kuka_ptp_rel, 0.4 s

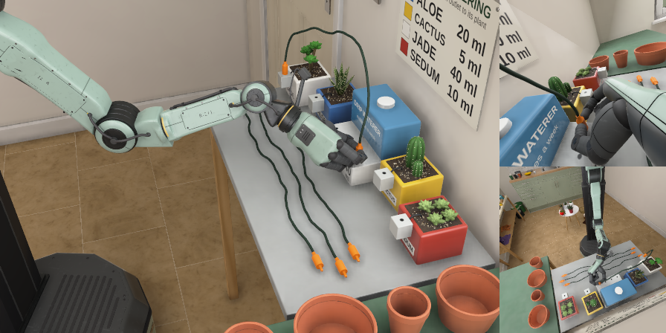R joints -2 34 76 -30 -53 98, 900 -35 74, 77 25 -58, 32 -95 1, 3, tips 24 40 129, 25 69 131, 8 54 75, -14 52 67. Torso joints 532. Camera 792 -1160 907, -10 79 -61, 99 9 -5

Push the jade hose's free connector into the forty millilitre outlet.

PTP_REL {A1 -0.01, A2 -0.21, A3 -0.75, A4 -0.37, A5 0.82, A6 0.61}
GRIP(0.0)
SET_thumb({thumb_x 0.7, thumb_y 8.3, thumb_z -5.0})
SET_index({index_x 1.9, index_y -7.9, index_z -5.0})
